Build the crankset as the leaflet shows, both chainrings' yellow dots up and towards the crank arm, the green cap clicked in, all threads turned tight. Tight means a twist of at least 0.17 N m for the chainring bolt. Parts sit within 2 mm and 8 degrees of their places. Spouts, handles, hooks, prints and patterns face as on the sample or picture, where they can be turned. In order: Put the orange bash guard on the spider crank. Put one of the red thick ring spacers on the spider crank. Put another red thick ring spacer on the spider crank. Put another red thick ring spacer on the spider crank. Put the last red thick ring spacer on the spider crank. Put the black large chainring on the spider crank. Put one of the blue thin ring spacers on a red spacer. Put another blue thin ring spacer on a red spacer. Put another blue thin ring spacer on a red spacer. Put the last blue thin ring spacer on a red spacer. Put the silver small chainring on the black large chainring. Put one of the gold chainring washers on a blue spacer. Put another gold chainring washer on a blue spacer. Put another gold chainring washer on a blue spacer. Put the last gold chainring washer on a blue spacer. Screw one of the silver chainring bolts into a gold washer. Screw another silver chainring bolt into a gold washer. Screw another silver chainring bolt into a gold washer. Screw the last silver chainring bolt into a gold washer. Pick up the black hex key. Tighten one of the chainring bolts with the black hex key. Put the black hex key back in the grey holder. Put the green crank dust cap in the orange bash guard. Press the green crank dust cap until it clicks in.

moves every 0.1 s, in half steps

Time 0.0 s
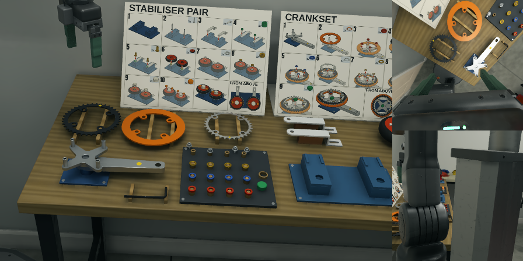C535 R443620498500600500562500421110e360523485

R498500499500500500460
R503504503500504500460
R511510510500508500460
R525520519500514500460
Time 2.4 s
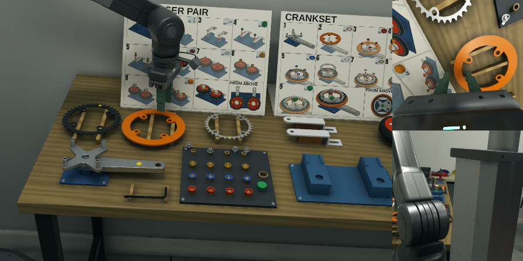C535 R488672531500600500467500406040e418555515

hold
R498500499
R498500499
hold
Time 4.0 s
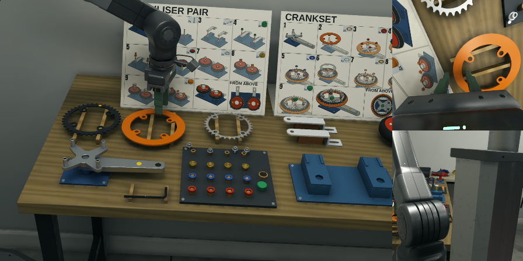C535 R486676531500600500474500403040e418556516

R498522499500498500500
R498518499
R498510499
hold
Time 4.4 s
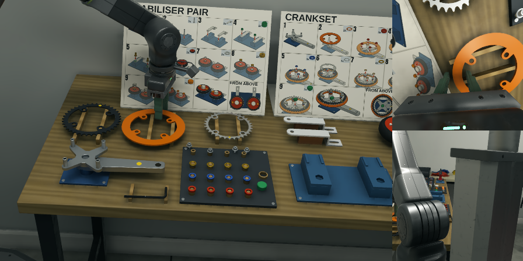C535 R486679531500600499474499403040e420558517

hold
R498498499501500498460
hold
hold
hold
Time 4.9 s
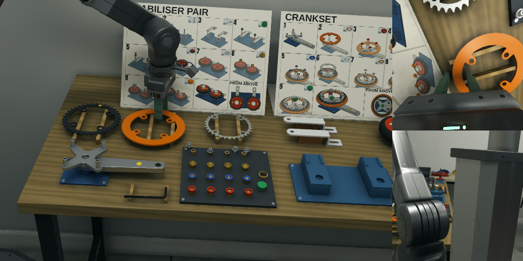C535 R486679531500600500474500403037e419557517

hold
hold
R498492499
R498482499
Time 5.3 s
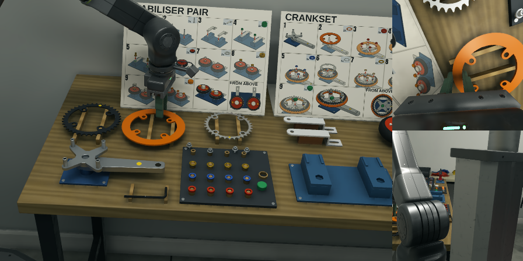C535 R486679531500600500474500403021e419557516

R498464499
R496448499
R489436490
R478430478500498500500
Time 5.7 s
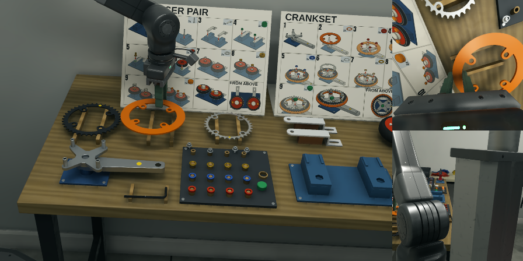C535 R485669530501600500475500403021e414552514

R464438463499496502500
R452456448499494502500
R446474440500494500500
R443486437500494500500
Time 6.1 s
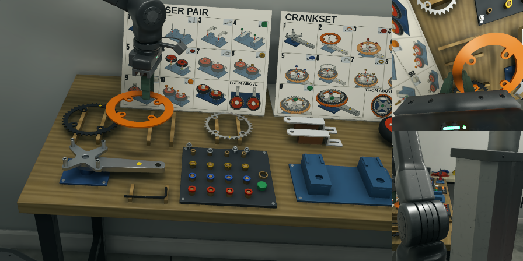C535 R477659522500600500478500402021e405542506

R441494436498494499500
R439498436497494501500
R440498434499494502500
R442498434500494500500
